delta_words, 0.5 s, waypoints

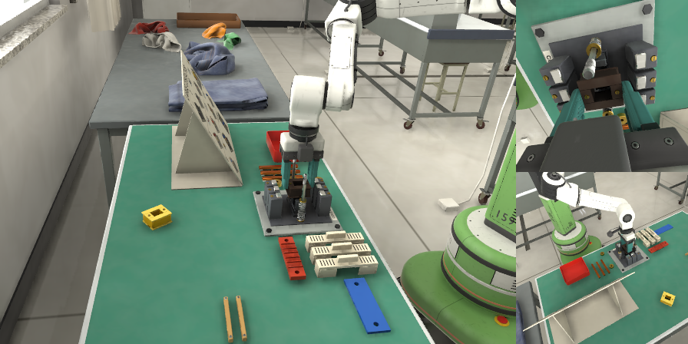R 122 552 940, 0 100 0, -99 0 -15, 54. Base. Camera 639, 2 49 87, 100 -4 0

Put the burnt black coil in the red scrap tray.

R up 70 away 5 tipaway 0 close 10
